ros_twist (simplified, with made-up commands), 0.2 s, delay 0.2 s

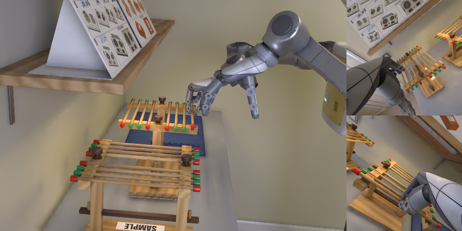R 610 -65 299, 21 0 -98, 98 2 21, 0, tips 17 40 134, 17 61 135, 7 48 72, -11 45 64. L 519 431 461, 0 0 -100, -100 0 0, 104, tips 9 10 133, 25 -112 135, 6 -113 135, -11 -113 131. Base. Camera 616 1404 755, 4 -95 -31, -100 -7 6

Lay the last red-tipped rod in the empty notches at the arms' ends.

right_twist: {linear: {x: -0.002, y: -0.001, z: -0.026}, angular: {x: 0.00, y: 0.00, z: 0.00}}
right_gripper: {position: 0.000}
right_thumb: {thumb_x: 0.000, thumb_y: 0.000, thumb_z: 0.000}
right_index: {index_x: 0.000, index_y: 0.000, index_z: 0.000}
right_middle: {middle_x: 0.000, middle_y: 0.000, middle_z: 0.000}
right_ring: {ring_x: 0.000, ring_y: 0.000, ring_z: 0.000}
left_twist: {linear: {x: 0.000, y: 0.000, z: 0.000}, angular: {x: 0.00, y: 0.00, z: 0.00}}
left_gripper: {position: 0.104}
left_thumb: {thumb_x: 0.000, thumb_y: 0.000, thumb_z: 0.000}
left_index: {index_x: 0.000, index_y: 0.000, index_z: 0.000}
left_middle: {middle_x: 0.000, middle_y: 0.000, middle_z: 0.000}
left_ring: {ring_x: 0.000, ring_y: 0.000, ring_z: 0.000}
cmd_vel: {linear: {x: 0.000, y: 0.000}, angular: {z: 0.00}}
